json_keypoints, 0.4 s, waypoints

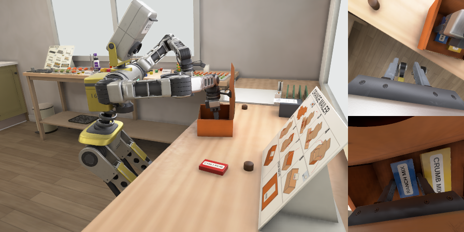R 501 16 17, 14 -1 -99, -4 -100 0, 56. L 371 150 133, 17 0 -98, 0 -100 0, 40. Base. Camera 443 -1181 466, -12 94 -33, 99 12 -4
{"right": {"points": [483.7, 17.0, 136.2, 502.4, 54.5, 17.4, 499.6, -21.9, 17.5]}, "left": {"points": [349.6, 150.0, 251.1, 370.5, 120.2, 132.9, 370.6, 180.2, 133.0]}, "base": [0.0, 0.0, 0.000]}

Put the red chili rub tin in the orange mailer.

{"right": {"points": [483.8, 16.9, 149.3, 502.4, 54.4, 30.5, 499.6, -22.0, 30.6]}, "left": {"points": [349.8, 150.0, 251.0, 370.6, 120.2, 132.8, 370.7, 180.2, 132.9]}}
